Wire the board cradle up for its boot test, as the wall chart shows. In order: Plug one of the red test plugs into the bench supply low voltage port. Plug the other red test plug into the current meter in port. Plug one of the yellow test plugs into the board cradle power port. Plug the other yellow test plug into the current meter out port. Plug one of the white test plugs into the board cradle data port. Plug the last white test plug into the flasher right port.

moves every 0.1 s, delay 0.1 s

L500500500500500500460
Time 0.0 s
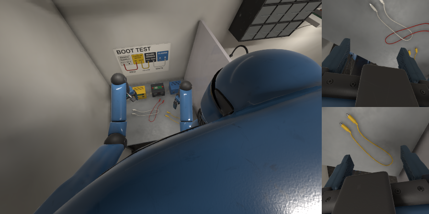C563 R539692353500600500584500555094e538652275 L445668345500600500583500555094e446633269

R493497498501500501500 L499503501501502500460
R483494496503500502500 L498508502502505500460
R472490493506500504500 L496515504502509500500
R461486490508500505500 L495521506504512501500
R454485488508500506500 L494524507505514501460
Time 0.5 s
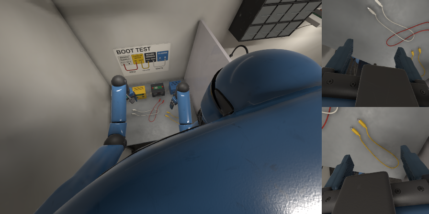C563 R527688351495600508584499555094e538652269 L444674347500600504590499544069e446634267

R452484488509500506500 L493525508505515501466
R453484489509500507500 L493526508505516501500
R453484489509499507500 L494526508505516502500
R453484489509499507500 L494525509505515502500
R453484489509500507500 L494525508505514502500
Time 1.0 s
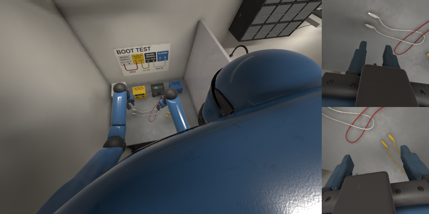C563 R500679345484595526583499555094e543651262 L440689352500599512599498515035e445635265

R459486490507500506500 L495521506504512502500
R469489493505500505500 L496516504503510501500
R481492496504500503500 L498509503502506501500
R493497499 L499503501
R499500500
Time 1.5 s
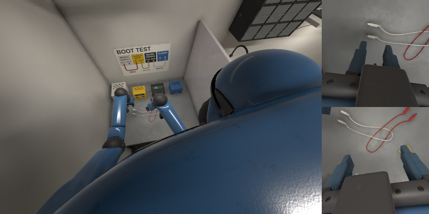C563 R486674341478591534584499555094e545651263 L438696354500599517600500500035e444636265

hold
hold
L500500500 B501499495
B504498483
B508496468
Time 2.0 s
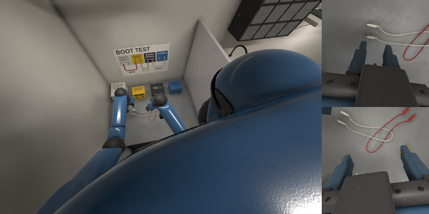C563 R486674342478591534583499555094e545651264 L438696355500598517600500500035e444636265

B512494454
L501501503500500500500 B514492443
B515491436
B516491434
B516492435
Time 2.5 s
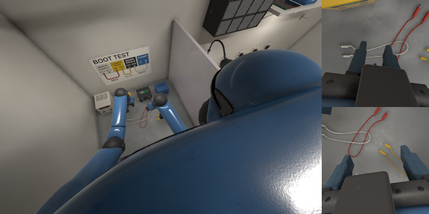C563 R486674341478591534583500555094e545651262 L438697354500598517600500500035e444636264

B514493441
B511494451
B508495464
B505497479
hold
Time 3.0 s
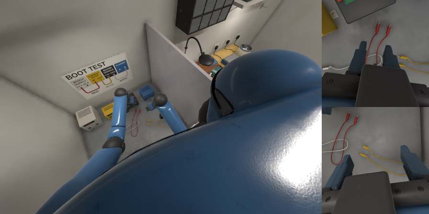C563 R486674341478591534583500555094e545651262 L438697354500599517600500500035e444636264

hold
R499499498500500500500
hold
hold
hold
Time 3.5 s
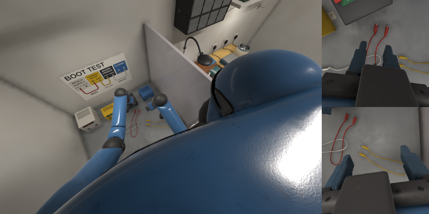C563 R486674341478591534583500555094e545651264 L438696355500598518600500500035e444636265

hold
R500503500e500504500 L500503500e500504500
R500510499e500511500 L500510499e500511500
R500517499e500518500 L500518499e500518500
R500523500e501521499 L500523500e500521500
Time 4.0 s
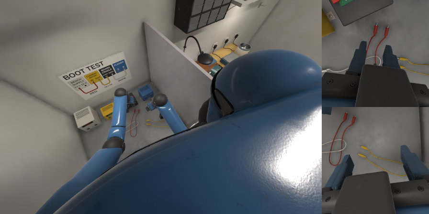C563 R486674341478591534583500555094e545651263 L438697355500598517600500500035e444636265

R500527500e502521498 L500527501e500521500
R500524500e501520499 L500523500e500520500
R500520500e500520500 L500520500e500520500
R500519500e500520500 L500519500e500520500
R500519500e500520500 L500519499e500520500
